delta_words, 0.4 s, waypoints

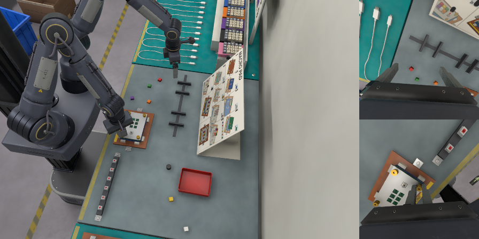R -232 1065 591, 0 100 0, -85 0 -52, 14. L -9 985 921, 1 100 0, 18 -1 -98, 110. Base. Camera 1912, 2 85 53, 100 -2 0

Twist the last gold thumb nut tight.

R right 0 cw 56 close 14 L right 0
